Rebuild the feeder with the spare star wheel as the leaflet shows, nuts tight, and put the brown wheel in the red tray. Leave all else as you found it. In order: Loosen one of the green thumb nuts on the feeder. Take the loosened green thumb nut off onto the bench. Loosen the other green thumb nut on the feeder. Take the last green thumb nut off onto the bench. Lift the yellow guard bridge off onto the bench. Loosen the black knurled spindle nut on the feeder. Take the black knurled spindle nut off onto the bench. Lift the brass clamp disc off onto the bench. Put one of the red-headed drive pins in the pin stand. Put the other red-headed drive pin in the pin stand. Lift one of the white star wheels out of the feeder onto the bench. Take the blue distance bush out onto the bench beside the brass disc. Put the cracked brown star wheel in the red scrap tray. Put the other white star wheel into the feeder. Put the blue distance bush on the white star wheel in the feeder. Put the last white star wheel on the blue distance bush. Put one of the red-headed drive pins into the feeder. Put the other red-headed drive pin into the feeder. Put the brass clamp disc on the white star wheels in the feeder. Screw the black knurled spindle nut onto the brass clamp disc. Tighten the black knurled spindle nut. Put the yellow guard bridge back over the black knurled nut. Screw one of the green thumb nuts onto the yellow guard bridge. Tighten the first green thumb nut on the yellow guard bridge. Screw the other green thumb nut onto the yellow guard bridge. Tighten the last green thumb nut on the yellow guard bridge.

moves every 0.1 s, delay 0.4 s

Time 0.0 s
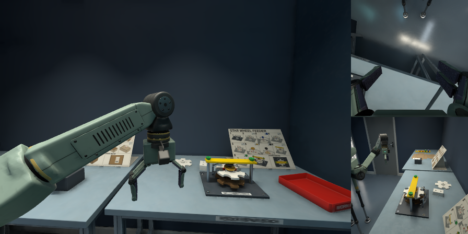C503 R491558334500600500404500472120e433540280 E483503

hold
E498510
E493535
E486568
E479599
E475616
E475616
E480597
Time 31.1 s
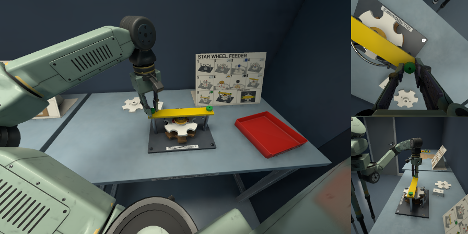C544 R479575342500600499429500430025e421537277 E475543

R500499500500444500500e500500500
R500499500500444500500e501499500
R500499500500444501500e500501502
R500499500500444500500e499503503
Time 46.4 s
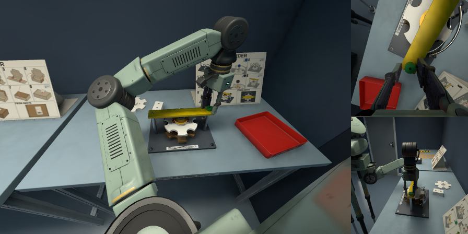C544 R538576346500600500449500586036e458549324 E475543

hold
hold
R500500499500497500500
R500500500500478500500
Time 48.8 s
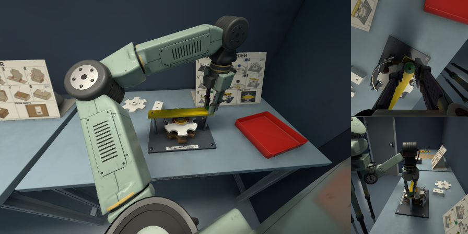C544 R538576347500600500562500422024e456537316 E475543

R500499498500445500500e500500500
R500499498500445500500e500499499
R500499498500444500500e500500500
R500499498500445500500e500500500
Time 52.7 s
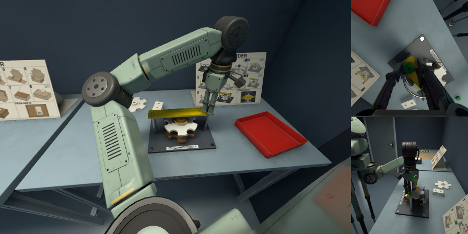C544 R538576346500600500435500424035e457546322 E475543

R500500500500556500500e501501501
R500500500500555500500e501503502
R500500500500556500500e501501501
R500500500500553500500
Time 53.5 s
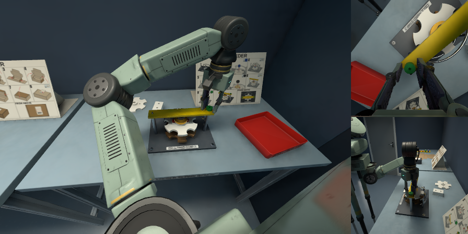C544 R538576346500600500430500571035e457547322 E475543

hold
R500500500500477500465
R500500500500454500500e496479488
R499500500500443501500
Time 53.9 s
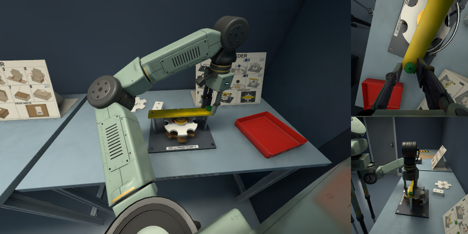C544 R538576346500600500454500589035e457549324 E475543

R500499500500443500500
R500499500500444500500
R500499500500444500500e499489493
R499499500500443500500e499498499
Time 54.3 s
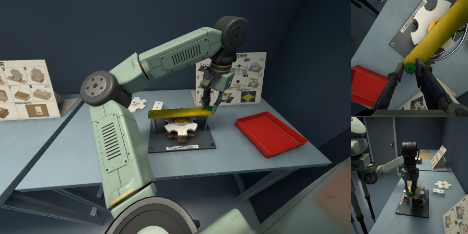C544 R538576346500600500422500562026e457545322 E475543

R499499500500444500500e499498499
R499499499500443500500e500500500
R499499499500443500500e500504502
R499499499500444500500e500500500
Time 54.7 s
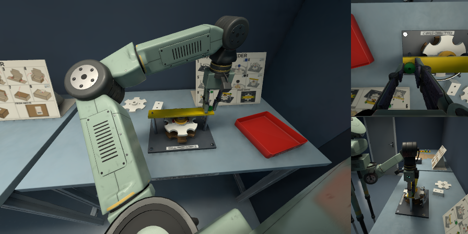C544 R538576346500600500401500484025e456537317 E475543

R499499499500443500500e500500500
R499499499500444500500e500498499
R499499499500444500500e500499499
R499499498500445500500e500500500
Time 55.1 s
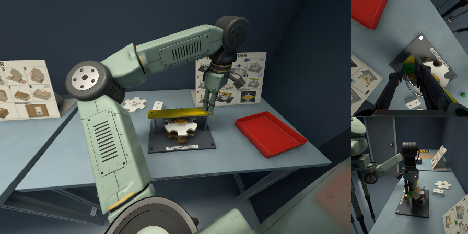C544 R538576346500600500445500417024e456538317 E475543

R499499498500445500500e500501500
R499499498500443500500e500501501
R499499498500444500500e500502501
R499499498500444500500e500498499
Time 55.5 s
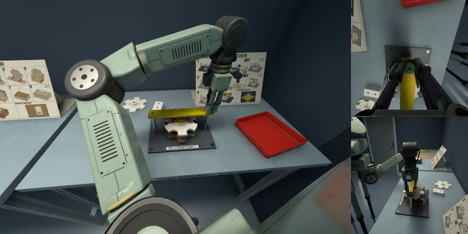C544 R538576347500600500523500403024e456537317 E475543

R500499498500444500500e501499500
R500499498500444500500e500498499
R500499498500444500500e501498499
R500499498500444500500e501499500
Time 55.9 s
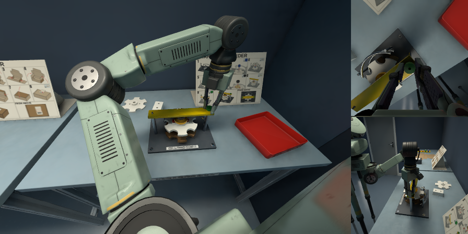C544 R538576347500600500587500451024e456538317 E475543

R500499498500445500500e501501501
R500499498500444500500e501502502
R500499498500445500500e501496498
R500499499500444500500e500495497
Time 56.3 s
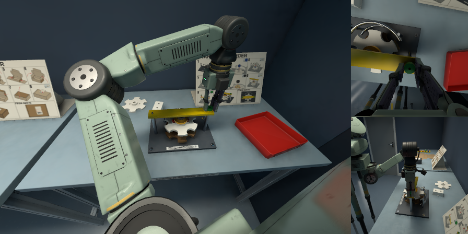C544 R538576347500600500595500531024e455537316 E475543

R501499499500448500500
R501499499500467500500e500491494
R500499499500488500500
hold
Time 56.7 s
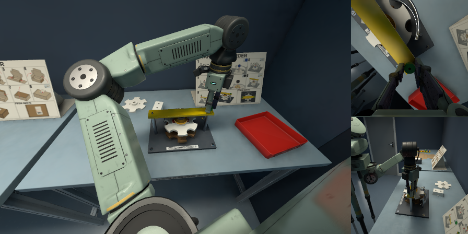C544 R538576346500600500542500591024e456537316 E475543

hold
R501499499500523500510
R501499499500546500500
R500499499500556500500e502525516
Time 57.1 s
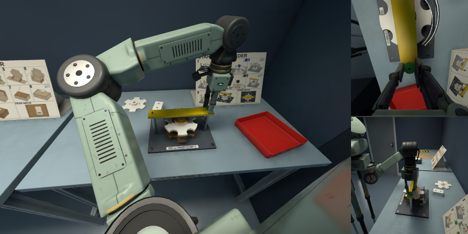C544 R538576346500600500503500600024e456534314 E475543

R500498499500558500500
R500500500499557500500
R500501501499556500500e502510506
R500501500500556500500e500500500
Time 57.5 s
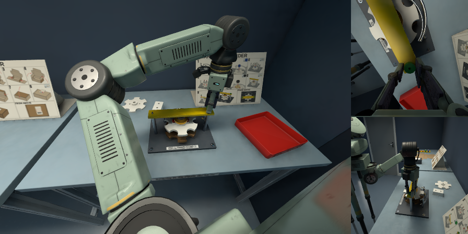C544 R538575346500600500543500590031e456538317 E475543

R500500500501556500500e500500500
R500500500500557500500e501501501
R500500500500557500500e501502502
R500500500500556500500e500498499
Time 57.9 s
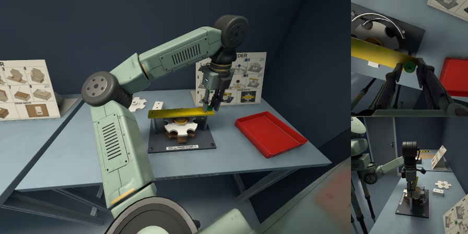C544 R538575346500600499596500530035e457546322 E475543

R500500500500556500500e501499500
R500500500500556500500e500499499
R500500500500555500500e500498499
R500500500500556500500e499501500
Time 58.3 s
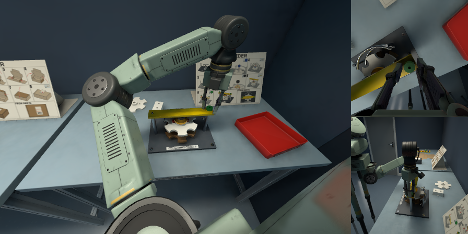C544 R538575346500600500586500449035e457546322 E475543

R500500500500556500500e500501501
R500500500500556500500e501503502
R500500500500556500500e500498499
R500500500500556500500e500499499
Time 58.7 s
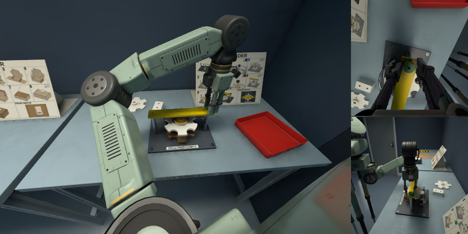C544 R538575346500600500522500402035e457546322 E475543

R500500500500557500500e500498499
R500500500500557500500e500498499
R500500500500556500500e501501501
R500500500500556500500e500502501
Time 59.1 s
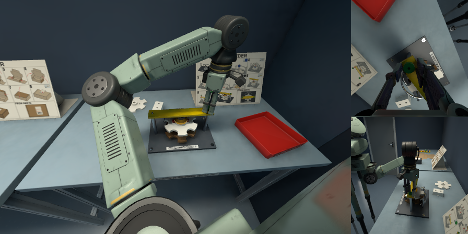C544 R538575346500600500444500417035e457546322 E475543

R500500500500557500500e501502502
R500500500500556500500e500498499
R500500500500556500500e502503502
R500500500500555500500e503509505
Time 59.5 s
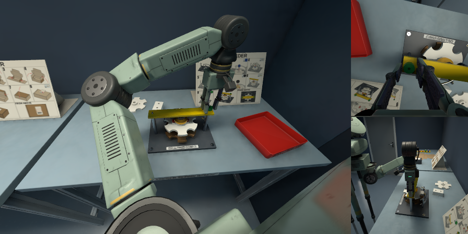C544 R538575346500600500401500486035e457546322 E475543

R500500500500552500500e502504503
R500500500500534501500
R500500500500512501500
R500500500500502500500
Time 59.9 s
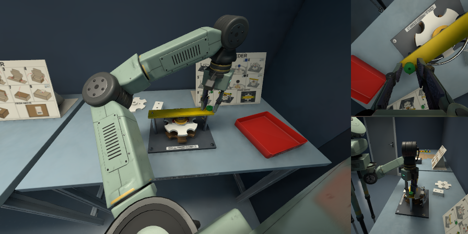C544 R538575346500600500422500563035e457547322 E475543

hold
R500500500500496500465
R500500500500477500500
R500500500500456500500e495480488
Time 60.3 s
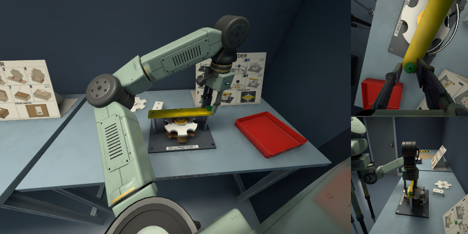C544 R538575346500600500453500588035e458548323 E475543

R500500500500446500500
R500500500500444500500
R500500500500444500500e498485490
R500499500500443500500e499493495
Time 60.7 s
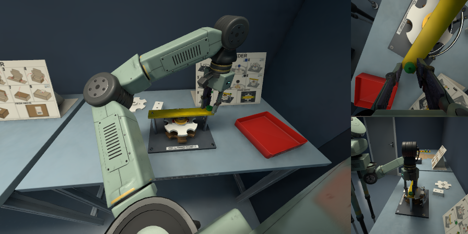C544 R538575346500600500435500576035e457547322 E475543

R500499500500444500500e499501500
R499499500501444500500e499503501
R499499500501445500500e499498498
R499499500500444500500e499499499
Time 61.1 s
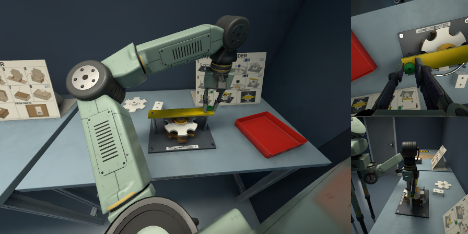C544 R538575346499600500400499504026e456538317 E475543

R499499500500443500500e499498499
R499499499500444500500e499499499
R498499499500444500500e499501500
R498499499500444500500e499501500
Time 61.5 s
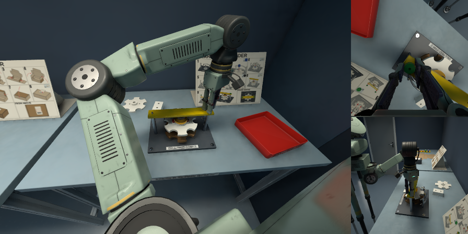C544 R538575346500600500429500429025e456537317 E475543

R498500499500444500500e499501500
R499500498500444501500e500502501
R499500498500443501500e500498499
R499500498500443501500e500500500
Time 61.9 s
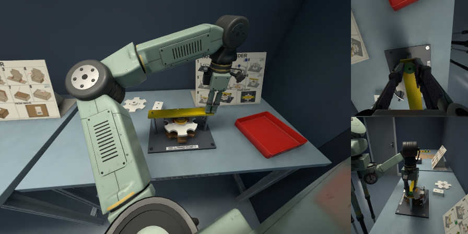C544 R538575346500600500503500400025e456537317 E475543

R499500498500444501500e499498498
R499500498500444501500e500499499
R499500497500444500500e500500500
R500500497500445500500e500501501
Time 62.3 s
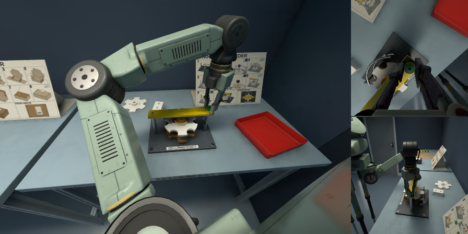C544 R538575347500600500576500435025e456538317 E475543

R500500498499444500500e501501501
R500500498499443500500e501501501
R500500498500444500500e501498499
R501500498500444500500e501500501
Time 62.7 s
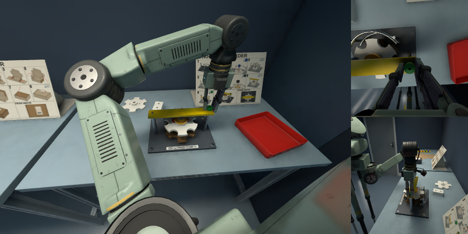C544 R538575347500600501599500511025e455537316 E475543

R501500498499444500500e501495497
R501500499500448500500
R501500499500466500500
hold
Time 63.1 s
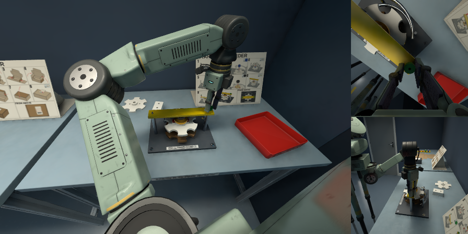C544 R537575347500600501559500581025e456537316 E475543

hold
hold
R501500499500523500510e499513509
R501500499499546500509
